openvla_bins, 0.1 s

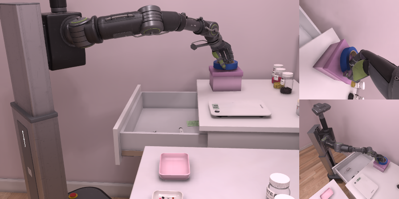R 343 -160 1482, 43 89 14, 29 -28 91, 13, tips 16 33 113, 24 62 113, 6 62 113, -11 68 111, -28 64 99. Camera 605, -3 -95 -32

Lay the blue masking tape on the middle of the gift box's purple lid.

128 129 128 128 128 128 0 128 128 128 128 128 128 128 128 128 128 128 128 128 128 128
